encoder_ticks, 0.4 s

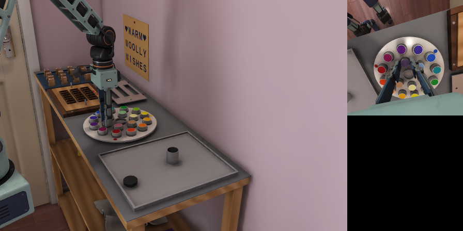R joints -33 31 -16 106 12 45 25, 476 167 44, -1 0 -100, 25 97 0, 31. Torso joints 336. Camera -102 -724 568, 64 63 -44, 71 -70 3
1668,2405,1863,3254,2183,2556,2338,31,336

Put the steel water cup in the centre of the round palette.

1669,2401,1864,3254,2183,2558,2336,36,336
